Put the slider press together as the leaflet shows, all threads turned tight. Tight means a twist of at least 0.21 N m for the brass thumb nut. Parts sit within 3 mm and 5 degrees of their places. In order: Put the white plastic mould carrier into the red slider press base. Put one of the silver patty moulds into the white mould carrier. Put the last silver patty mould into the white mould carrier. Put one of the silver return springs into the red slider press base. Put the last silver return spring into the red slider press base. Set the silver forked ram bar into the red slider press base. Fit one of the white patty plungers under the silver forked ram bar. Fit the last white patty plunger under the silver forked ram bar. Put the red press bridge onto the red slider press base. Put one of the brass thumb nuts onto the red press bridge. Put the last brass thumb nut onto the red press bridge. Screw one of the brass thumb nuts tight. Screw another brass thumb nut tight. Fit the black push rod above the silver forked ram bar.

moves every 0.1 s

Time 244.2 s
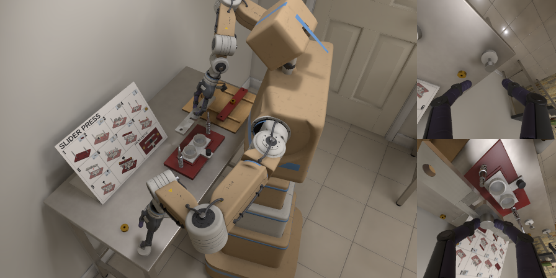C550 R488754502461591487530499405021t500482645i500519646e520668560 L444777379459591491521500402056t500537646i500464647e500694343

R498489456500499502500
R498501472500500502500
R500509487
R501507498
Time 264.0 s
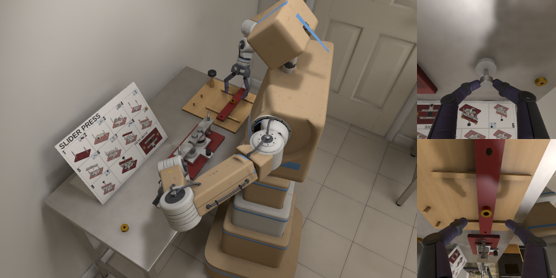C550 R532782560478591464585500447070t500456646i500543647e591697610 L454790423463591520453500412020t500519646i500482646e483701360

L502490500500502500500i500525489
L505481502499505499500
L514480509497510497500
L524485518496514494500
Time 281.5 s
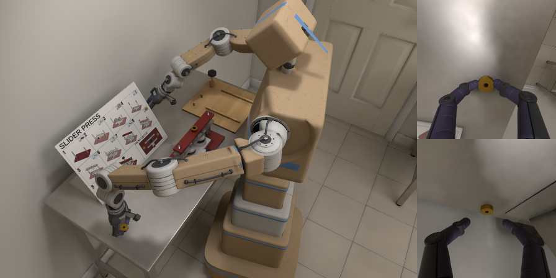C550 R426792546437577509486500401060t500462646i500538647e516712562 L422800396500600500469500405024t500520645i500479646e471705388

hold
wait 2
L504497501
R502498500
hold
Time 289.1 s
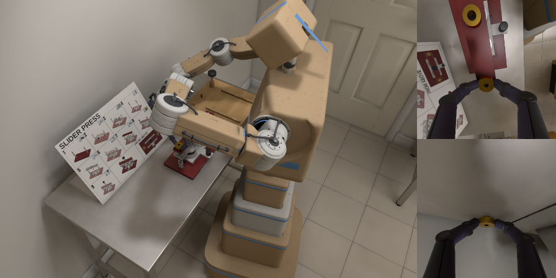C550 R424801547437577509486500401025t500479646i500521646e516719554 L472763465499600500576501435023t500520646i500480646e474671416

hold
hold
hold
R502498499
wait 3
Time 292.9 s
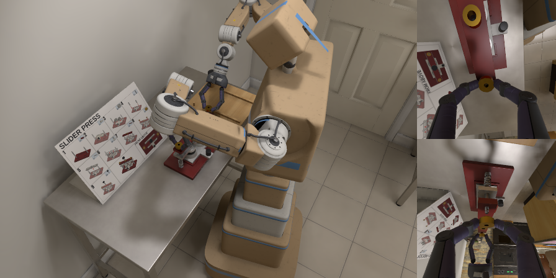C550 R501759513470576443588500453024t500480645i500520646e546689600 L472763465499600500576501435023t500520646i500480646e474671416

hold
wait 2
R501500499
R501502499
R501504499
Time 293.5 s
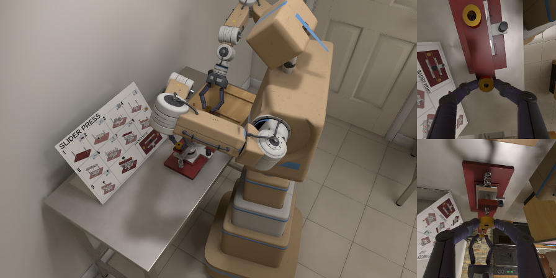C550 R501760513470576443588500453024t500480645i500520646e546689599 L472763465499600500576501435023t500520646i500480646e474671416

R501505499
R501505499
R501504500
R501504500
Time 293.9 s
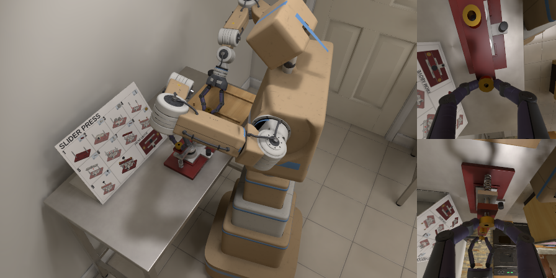C550 R501762513470576443588500453024t500480645i500520646e546691599 L472763465499600500576501435023t500520646i500480646e474671416

R501504499
R501504499
R501504499
R501499499
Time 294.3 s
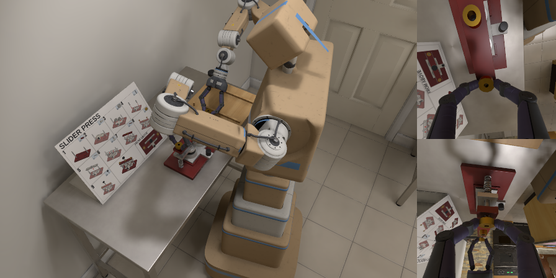C550 R501764513469576443588500453024t500480645i500520646e545693599 L472763465499600500576501435023t500520646i500480646e474671416

hold
R501499499
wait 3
Ri500481493
Rt500507498i500491497
R501500500501500499500t500499500i500500501
R501499499t500498500i500502500 Li500522491
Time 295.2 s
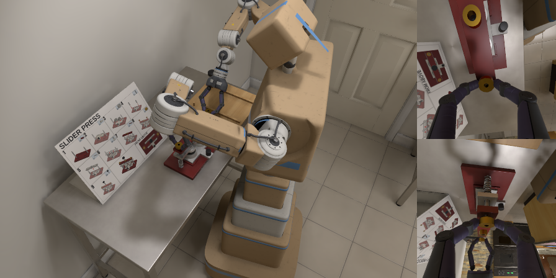C550 R501764513470577443588500453025t500479646i500521646e545692599 L472763465499600500576501435023t500520646i500480646e474671416

R502497499500500500500t500496500i500504500
R502489502t500491500i500508500
R503482504501498501500t500491500i500508500
R503484503506486507500t500495500
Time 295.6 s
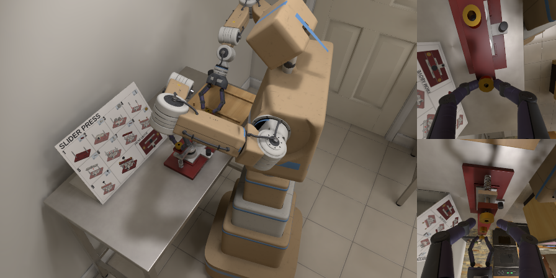C550 R501760514470577444589501454041t500470646i500528646e547690600 L472763465499600500576501435024t500520646i500480646e474671416

R502491500511472513500
R501496499515464516500
R501498498516461518500e484484487
R501498498515460518500
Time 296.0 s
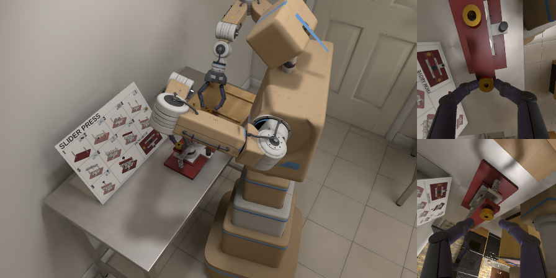C550 R502758514479582447596527503045t500469646i500531646e543684597 L472763465499600500576501435024t500520646i500480646e474671416

R501497499515459517500
R501498499515457516500
R500498498514457516500
R500498498513457515500e484482479
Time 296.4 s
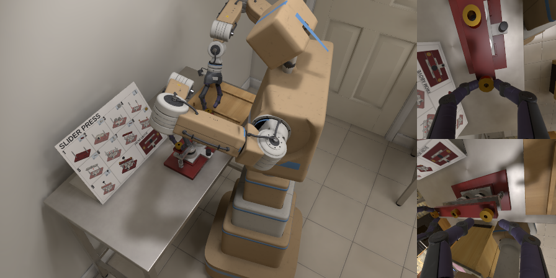C550 R502758514489589456566540564045t500469646i500531646e536678590 L472763465499600500576501435024t500520646i500480646e474671416

R500498498513457514500
R500497498513456513500
R499498498512457512500
R499498497512456511500
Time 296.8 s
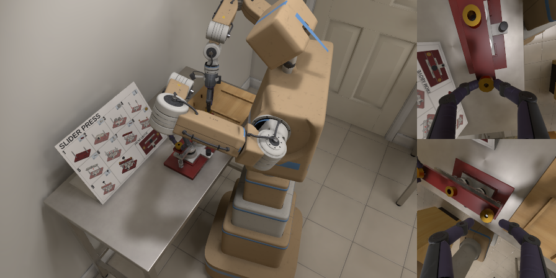C550 R502758514496595468504532595045t500469646i500531646e530670580 L472763465499600500576501435024t500520646i500480646e474671416

R499498496512456510500e487482469
R499497495512454508500e488481466
R499498496511455507500e490484466
R499498496511454505500
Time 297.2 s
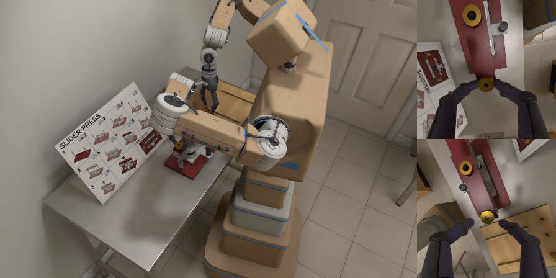C550 R501757513500599484441513579045t500469646i500531646e525663567 L472763465499600500576501435024t500520646i500480646e474671416

R500499496512456504500
R500502496510463503500
R501506498507473501500
R501511500504485500500
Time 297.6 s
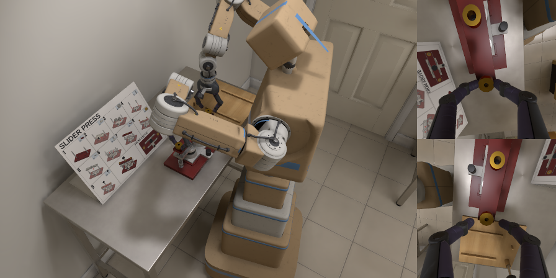C550 R500758512501600498409502541045t500469646i500531646e522659554 L472763465499600500576501435024t500520646i500480646e474671416

R502513500
R502509500
hold
hold
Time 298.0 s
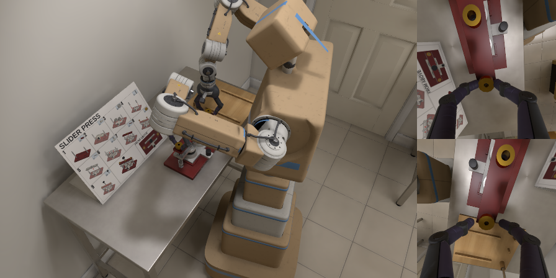C550 R500763512501600500406501534045t500469646i500531646e520661552 L472763465499600500576501435024t500520646i500480646e474671416

hold
R501499499500501501500t500504500i500496500 L501499499500501500500
R501499499500503501500 L501499499500503500500
R501498499500503500500t500504500i500496500 L501498499500503500500
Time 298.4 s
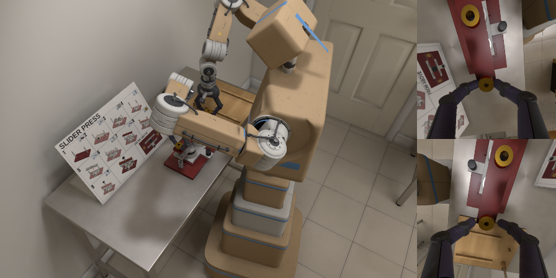C550 R500763511500600500407500536039t500473646i500528646e520661552 L472763465499600500575501433023t500520646i500480646e474671416

R501498499500503500500t500504500i500496500 L501498500500503500500
R501499500500503500500t500504500i500496500 L501499500500503500500
R502499500500504500500t500504500i500496500 L501499499500504501500
R502499500501504500500t500504500i500496500 L501499499500504501500
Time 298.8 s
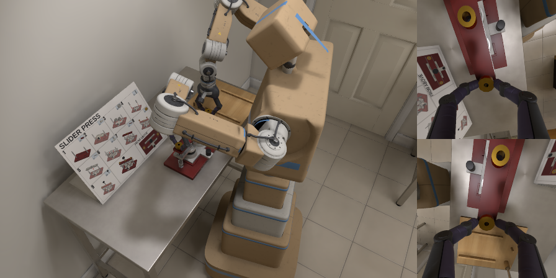C550 R500763511501600500409501541029t500477646i500523646e520662552 L471763465498600500571501430023t500520646i500480646e474671416

R501499500501507500500t500504500i500496500 L501499500500507500500
R501499500500526501500t500499500i500501500 L501499499500526500500
R501499500500546501500t500505499i500492498 L501499499500546500500
R501499500500555500500t500511496i500484494 L501499499500556500500e504491502
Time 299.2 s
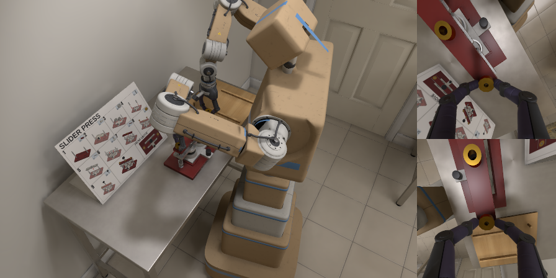C550 R500763512500600500437500578026t500479646i500521646e519663553 L471763465499600501531501405023t500520646i500480646e475670416

R501499499500559500500t500515495i500478492 L501499499500559500500
R501499499501559501500i500480492e497508503 L501499499500559500500
R501499499501559501500t500515494i500479492 L501499499500559500500
R501499500500559501500 L501498499500559500500
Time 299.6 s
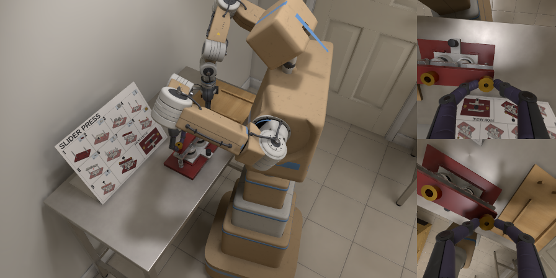C550 R500763511500600500519500598024t500480645i500520646e518667555 L471763465500600501447501415023t500520646i500480646e476666416

R501499500500559500500 L501499499500560500500e506490506
R501498500500558500500t500514495 L500499499500559500500
R501498500501558500500e498506501 L501499499500558500500
R501499500501559500500 L501499500500558501500
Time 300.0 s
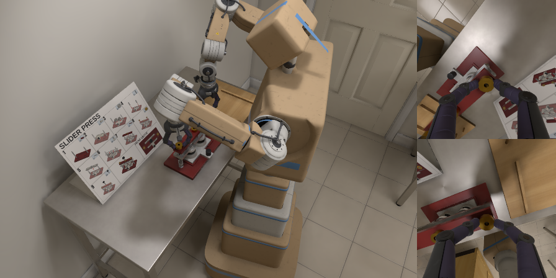C550 R500763511501600500587499549024t500480645i500520646e517671557 L471763465501600501401501485023t500520646i500480646e479662418

R502499499501559500500e499501499 L501499500500559501500e502498505
R502499500501559501500e500498498 L501499500500560500500
R501499500501559501500 L501499499500560500500e499502502
R502498500500559500500e500502501 L501499500500559500500
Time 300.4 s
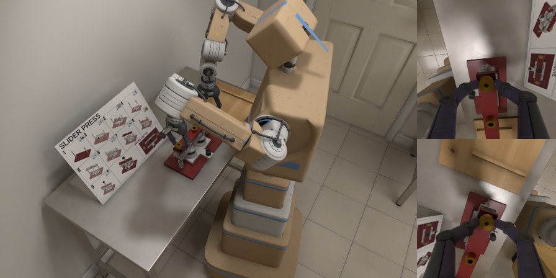C550 R500763512500600501594500465024t500480645i500520646e517671557 L471763465501600500425501567023t500520646i500480646e480660420

R501499500500560500500e501498500 L501499500500560500500e499503503
R502499500500559500500 L501498500500559500500
R502499499500559500500e499503501 L501499500500559500500e499503502
R501499499500558500500e500499499 L501499500500559501500
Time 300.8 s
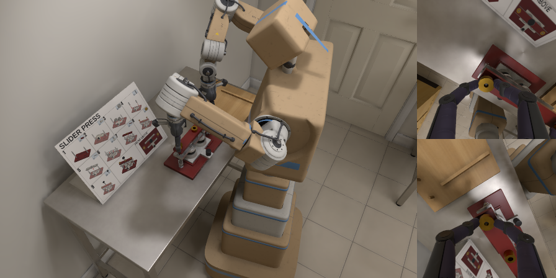C550 R500763512500600500534500406024t500480646i500520646e517671557 L471764465501600499503501600023t500520646i500480646e480661421

R501498499501558501500 L501499499500559501500e499502501
R502499499500559501500e499504501 L501499499500559500500
R501499499500558500500e501499501 L501499500500558500500e499502501
R501498499500560500500 L501499500500559500500
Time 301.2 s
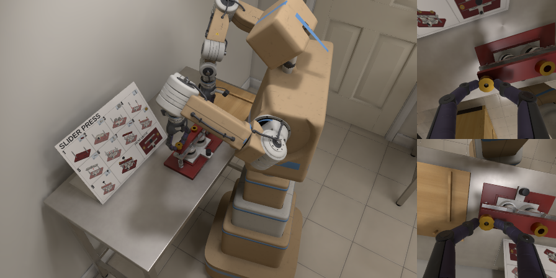C550 R500763512500600501450501414024t500480646i500520646e517671557 L471764465499600499579501561023t500520646i500480646e480660421

R501499499500559500500e499505502 L501499499500559500500
R501499499500558501500 L501499499500559500500
R501499499500554501500e500499498 L501499499500554500500
R501499499500534500500 L501499499500534500500
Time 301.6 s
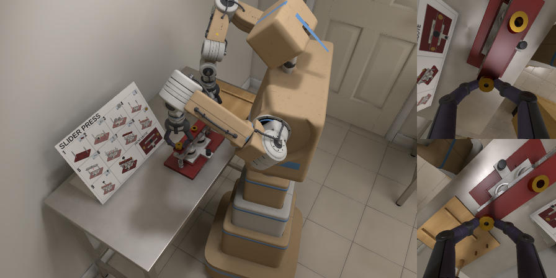C550 R500763512500600501403500476024t500480646i500520646e517672557 L472764465499600500599501486023t500520646i500480646e483657423

R501498499500512500500
L501499499500502500500
hold
Rt500512496i500485495 Lt500488496i500516494
R501499499500499500500t500504499i500495499 L501499500500499501500t500496499i500506499
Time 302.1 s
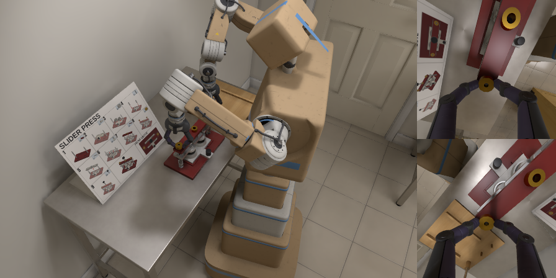C550 R500763512500600500402500481024t500480646i500520646e517672557 L472764465499600500598501481024t500520646i500480646e483657423

R501499499500494500500t500499500i500501500 L501499500500494500500t500501500i500499500
R501499499500475500500t500497500i500503500 L501499499501475499500t500503500i500497500
R501499500500455500500t500497500i500503500e502492497 L500499499501455499500t500504500i500497500
R501499500500444500500 L500498499500444500500t500502500
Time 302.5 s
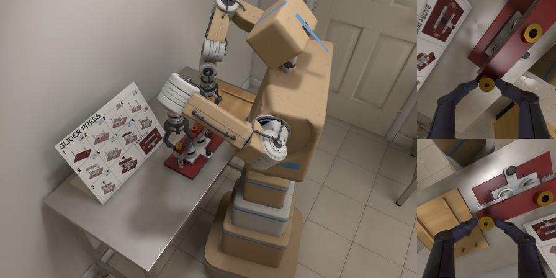C550 R500763511500600500420500440031t500476646i500523646e517670556 L471764465500600500596500526031t500524646i500477646e481659421

R502498500500442500500i500501500 L501498500500442500500
R502498500500440500500t500499500i500501500e503491496 L502499500500440500500t500501500i500499500
R501499500500440499500i500501500 L502499499500441500500i500499500
R501499500500441499500t500499500 L502499499500442501500t500501500i500499500
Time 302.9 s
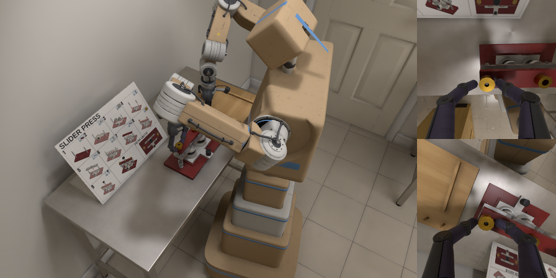C550 R500763511500600501485501401033t500475646i500524646e518666555 L471763465500600500551500586033t500525646i500476646e478663418

R501499500500440500500t500499500i500501500e502493496 L501499500500440501500i500499500
R501499500499440500500 L501499500500440500500
R502499500500440500500e503491495 L501498500500440500500e496508499
R501498500500440500500 L502499500500440500500
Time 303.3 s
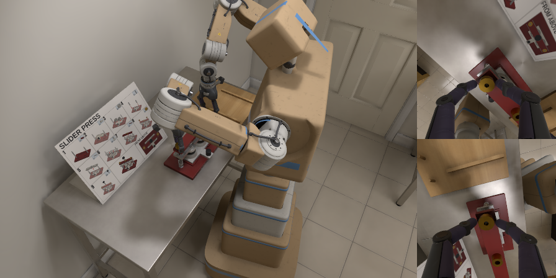C550 R500763511500600501575500434034t500474646i500525646e520663553 L471763465500600500455500590034t500526646i500475647e476667417

R501498500500440500500 L502499500500440500500
R501499500500440499500e503492493 L501499500500441500500
R502499500500440499500 L501499500500440500500
R501498500499440500500 L502499500500441500500
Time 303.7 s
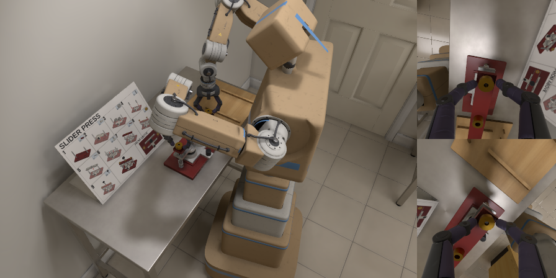C550 R500763511501600501600499506034t500474646i500525646e521659550 L471763465500600500406500533034t500526646i500475647e474671415

R502499500499441500500e503492494 L502499500500441500500e498507501
R502499500500440500500 L501498500500440500500e501498502
R501499500500440500500 L501499499500441500500
R501499500499441500500 L501499500500442500500e500501502
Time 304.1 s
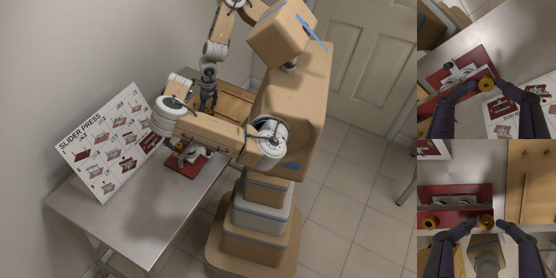C550 R500763511500600501550499587034t500474646i500525646e523656547 L471764465500600500420500440034t500526646i500475647e473673415

R501498500499440500500 L501499500500440500500e501499502
R501498500500440500500 L502498500500440500500
R501499500500441500500e500500498 L502498500500441500500e500500501
R501499500500440500500 L501499500500440500500
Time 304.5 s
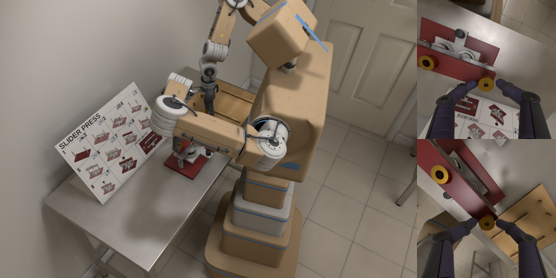C550 R500763511500600501464500593034t500474646i500525646e524653544 L471763465500600500497500400034t500526646i500475647e474673415

R501499500499440500500e498502502 L501499500500440500500e501499502
R501499500500441499500 L501499500500441500500
R502499500500443499500 L501498500500444500500e499503500
R502499500500464500500 L502499499500464500500
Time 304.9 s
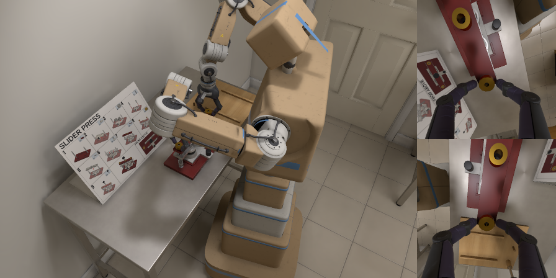C550 R500763511501600501407500537034t500474646i500525646e524652543 L471763465500600500570500429034t500526646i500475647e473673416

R501498500
R501498500500498500500
hold
hold
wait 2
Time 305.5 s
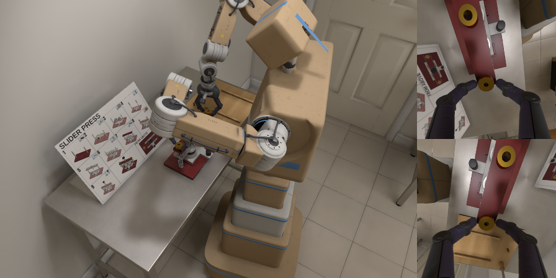C550 R500763511500600501406500533034t500474646i500525646e525652543 L471764465500600500573500432034t500526646i500475647e473673415

hold
R502499501
hold
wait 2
R501499500500501500500t500505500i500496500 L501498500500501500500t500495500i500505500
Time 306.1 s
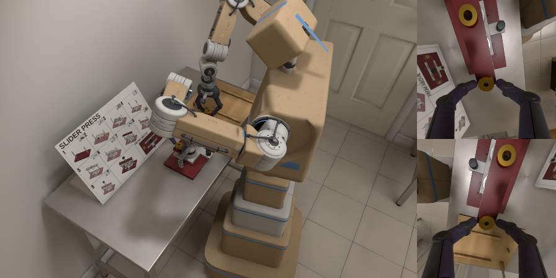C550 R500763512500600501406500533034t500474646i500525646e525652543 L471763465500600500573500432034t500525646i500475647e473673415

R501499500500503500500 L501498500500502500500
R501499500500504500500t500505500i500496500 L501499500500503500500t500495500i500505500
R502499500500503500500i500496500 L501499500500503500500i500501500
R502499500500503501500t500504499i500495499 L502499500500503501500t500494498i500508497
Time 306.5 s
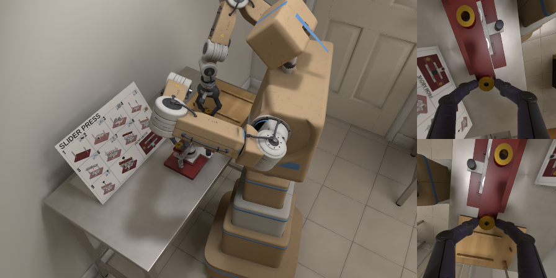C550 R501763512501600501407500537027t500479646i500522647e524652543 L471763465500600500570500429027t500521646i500478647e473673415

R501499500500507501500t500509497i500487496 L502499500500507501500t500489496i500517494
R501499500500526500500t500514494i500479491 L501499500500526500500t500485494i500523491
R501499500500546500500t500515494i500478491 L501499500500546500500
R501499500500556500500t500516494i500478491 L501499500500557500500t500485494e504490503
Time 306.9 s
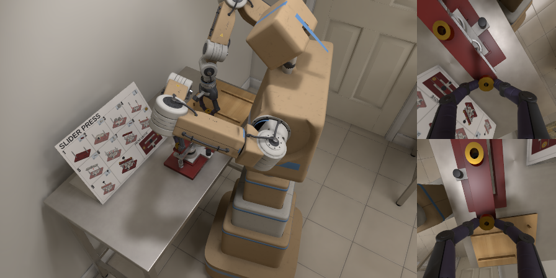C550 R501763512501600501434500575024t500480646i500520646e523654545 L471764465500600500531500405023t500520646i500480646e474672416

R501498500500557501500 L501498500500558500500
R501499500500558501500 L501498500500558500500
R501499500500559500500 L501499500500558500500
R501498500500558500500 L501499500500558500500e505490505
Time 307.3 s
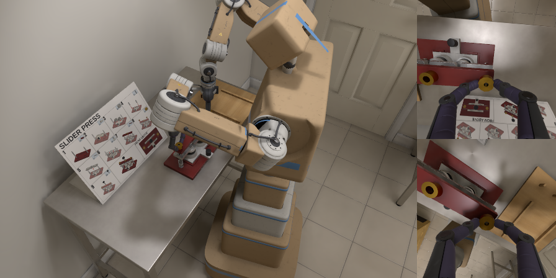C550 R500763511501600500503500600024t500480646i500520646e522658549 L471764465500600500457500410023t500520645i500480646e475668416

R501499500501558500500 L502498500500559500500
R501499500501559500500e497507504 L502498500500559500500
R501499500501558500500 L501499500500558501500
R502498500500557501500 L501499499500558501500
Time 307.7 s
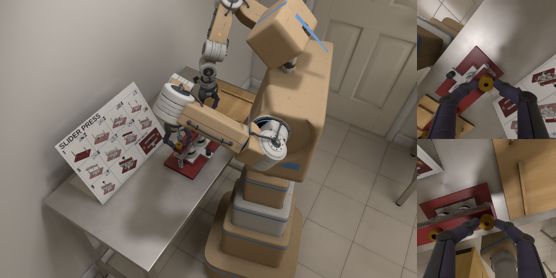C550 R500763511501600500578499563024t500480646i500520646e520661551 L471764465500600501403500474023t500520645i500480646e478664418

R502499500500557501500 L501498499499558500500e506491507
R502499500500559500500 L501498500499559500500
R501499500500558500500 L501499499500558501500e503496503
R502499500500558500500e498507503 L501499499501558501500
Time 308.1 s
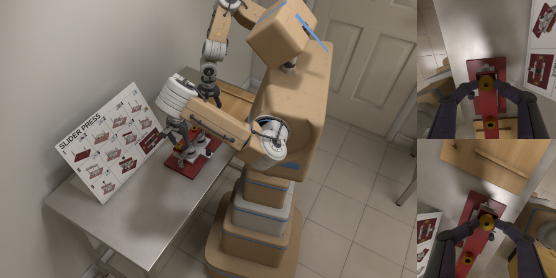C550 R500763511500600500596500472024t500480646i500520646e519665555 L471764465500600500424500565023t500520645i500480646e480661420

R502499500501557500500 L501498499500557500500e499502500
R502499500500557499500 L501498499500558500500
R502499500500558500500 L501499499500559500500e498503500
R502499500500557500500 L501499499500557501500
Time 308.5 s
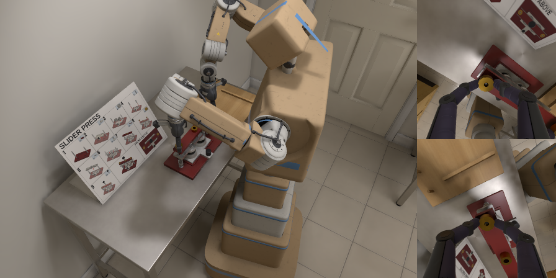C550 R500763512499600500542500409024t500480646i500520646e518668556 L472764465500600500499500600023t500520645i500480646e480661420

R502499500500559500500 L500499499500559501500e499503501
R502499500500558500500 L500499499500558500500
R502499500500557500500 L500498500500558500500e498503500
R502499500500558500500e498506500 L501498500500558500500
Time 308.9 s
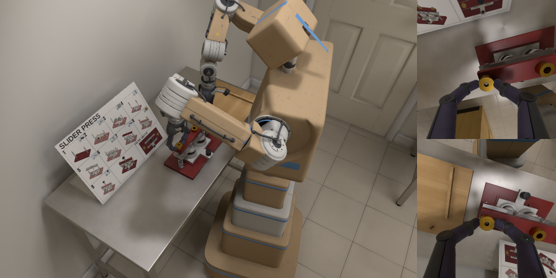C550 R500764512500600500459500409024t500480646i500521646e517672558 L472764465500600500576500565023t500520646i500480646e480661420

R501499500500557500500e501496498 L501499500500557500500
R502499499500558500500 L501499500500559501500
R502498499500555500500 L501498500500555500500
R501499500500534500500 L501499500500534500500
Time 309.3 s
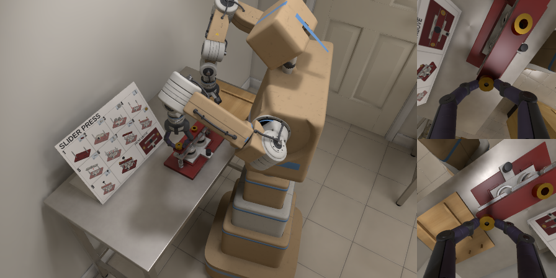C550 R500764512500600500406500465024t500480646i500521646e517672557 L471764465500600500600500492023t500520646i500480646e482658422

R501499500500513500500
L501498500
L501498500500500500500
hold
Rt500511496i500483494 Lt500488496i500517494
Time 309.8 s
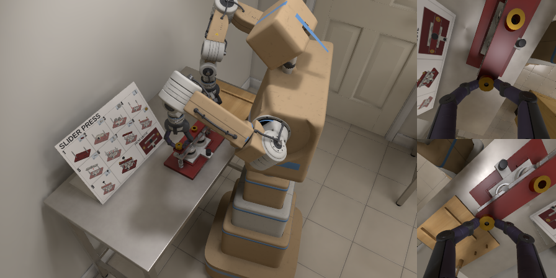C550 R500764512500600500405500469024t500480646i500520646e517673558 L471764465500600500599500487023t500520646i500480646e483657422

R501499500500499500500t500504499i500494499 L501499500500498500500t500496499i500506499
R501499500500494500500t500499500i500501500 L501499500500494500500t500501500i500499500
R501499499500475500500t500497500i500503500e501494498 L501499500500476500500t500503500i500497500
R501499499500456500500t500497500i500503500 L501499500501456500500t500503500i500496500
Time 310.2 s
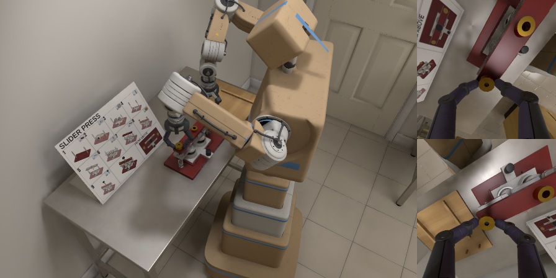C550 R500764512500600500415500447029t500477646i500523646e517672557 L471764465500600500599500512029t500523646i500478647e482658422

R502498499500446500500 L501499500501445500500
R502498500499441500500i500501500 L501499499500441500500
R501499500499440500500t500498500i500501500e503491497 L502499499499440500500t500501500i500499500
R501499500500441500500 L502498500500441500500t500501500i500499500
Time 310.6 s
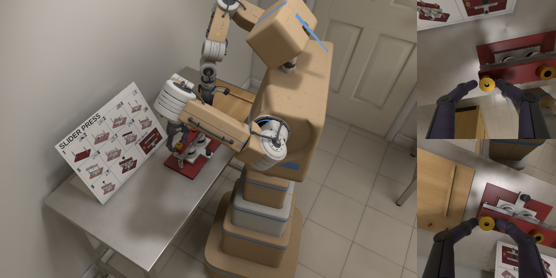C550 R500764512500600500485500401033t500475646i500524646e518668556 L471764465500600500556500583033t500525646i500475647e479662419

R502498500500441500500i500501500 L501498500500441500500t500501500
R501498499500441500500t500499500 L501499500500441500500t500501500
R501499500500442500500e502492495 L501499500500442500500e496509499
R501499500500440500500 L502499500500441500500
